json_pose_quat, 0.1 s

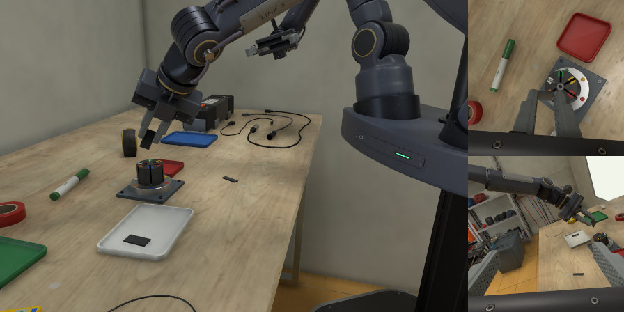R 325 -310 281, 57 82 -7, 77 -56 -30, 110. L 666 -68 131, 32 -50 -80, -91 8 -42, 19. Camera 712 614 319, -28 -90 -33, -95 30 1
{"right": {"position": [0.325, -0.310, 0.281], "rotation": [0.403, -0.692, -0.238, -0.551], "gripper": 0.110}, "left": {"position": [0.666, -0.068, 0.131], "rotation": [0.034, 0.602, -0.734, 0.311], "gripper": 0.019}}

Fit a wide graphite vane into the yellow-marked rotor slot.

{"right": {"rotation": [0.402, -0.692, -0.238, -0.551]}, "left": {"position": [0.661, -0.074, 0.129], "rotation": [0.072, 0.657, -0.683, 0.313], "gripper": 0.013}}
